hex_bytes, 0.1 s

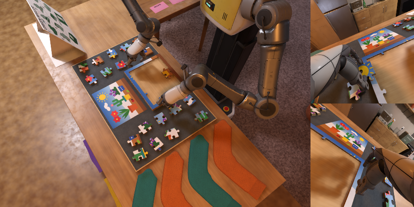R -103 1007 821, -1 100 0, -84 -1 -54, 30, tips 14 19 122, 16 83 124, 7 47 80, -11 44 71. L 54 998 582, -16 96 24, 83 1 55, 27, tips 15 -20 122, 17 -77 124, 7 -49 68, -11 -47 61. Base. Camera 1896, 0 87 49, 100 0 0

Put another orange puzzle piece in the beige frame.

7328DB8077FB8047EFB5B80080080080080080080080080080080080093B7D685E8037F67ECE3E800800800800800800800800800800800800800800800
